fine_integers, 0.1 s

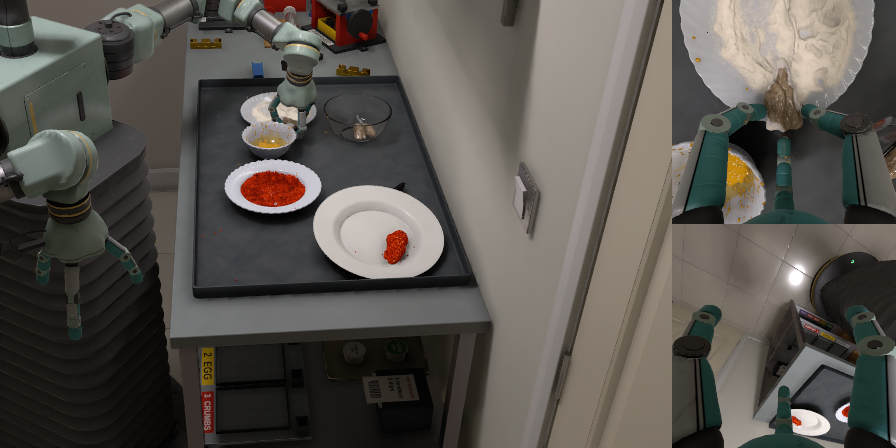R 416 -320 230, 0 0 -100, -50 86 0, 142, tips 0 -82 147, 71 41 147, -71 41 147. L 265 590 31, -20 18 -96, 22 97 14, 46, tips 0 31 147, 27 -15 147, -27 -15 147. Base. Camera 1189 -1067 1108, -35 73 -59, 89 46 3
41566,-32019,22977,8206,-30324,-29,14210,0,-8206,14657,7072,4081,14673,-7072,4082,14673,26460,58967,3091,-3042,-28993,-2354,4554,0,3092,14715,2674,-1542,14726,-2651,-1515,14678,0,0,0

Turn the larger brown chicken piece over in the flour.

41621,-32013,22940,8207,-30313,-48,14210,0,-8260,14662,7068,4079,14675,-7067,4080,14675,26551,58808,2982,-3115,-28487,-2804,3404,0,2482,14665,2070,-1239,14677,-2146,-1212,14678,6,-20,-3
